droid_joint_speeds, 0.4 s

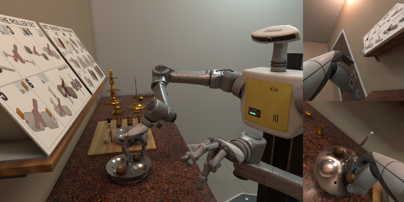R joints 83 62 -96 115 47 -71 104, 685 -235 61, 0 0 -100, 94 -34 0, 40, tips 14 21 134, 26 78 136, 7 78 135, -11 45 65. L joints 41 47 -48 115 -33 -71 94, 722 213 237, 89 2 -46, -44 -23 -87, 104, tips 9 10 133, 25 -111 135, 7 -113 136, -11 -44 71. Torso joints 578. Base. Camera 1027 575 558, -46 -85 -27, -87 49 -5

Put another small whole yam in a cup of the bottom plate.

[0.00, 0.00, 0.00, 0.00, 0.00, 0.00, 0.00, 0.62, -0.001, 0.003, 0.000, 0.000, 0.000, 0.000, 0.000, 0.000, 0.000, 0.000, 0.000, 0.008, 0.00, 0.00, 0.00, 0.00, 0.00, 0.00, 0.00, 0.00, 0.000, 0.000, 0.000, 0.000, 0.000, 0.000, 0.000, 0.000, 0.000, 0.000, 0.000, 0.000, 0.000, 0.000, 0.000, 0.000]
